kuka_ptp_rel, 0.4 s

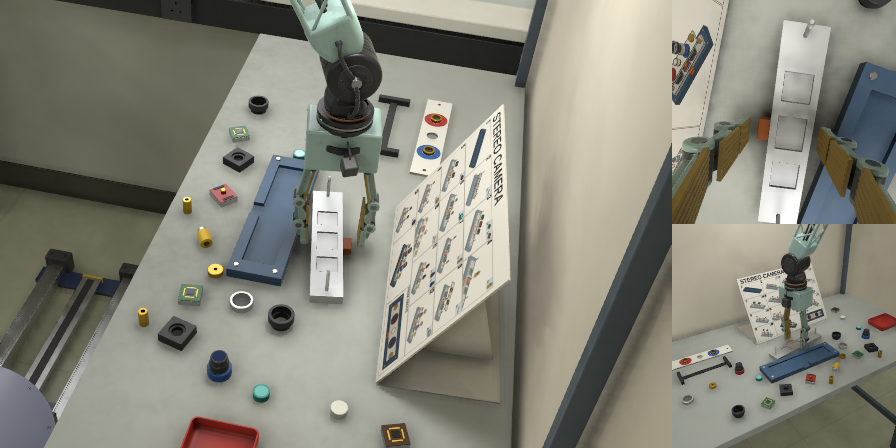R joints -20 49 104 0 26 99, 753 265 842, 0 0 -100, -98 -19 0, 88. Torso joints 165. Base. Camera 889 -829 1851, -9 74 -67, 98 19 8

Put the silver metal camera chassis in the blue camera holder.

PTP_REL {A1 -0.04, A2 0.63, A3 0.00, A4 -0.02, A5 -0.62, A6 0.06}
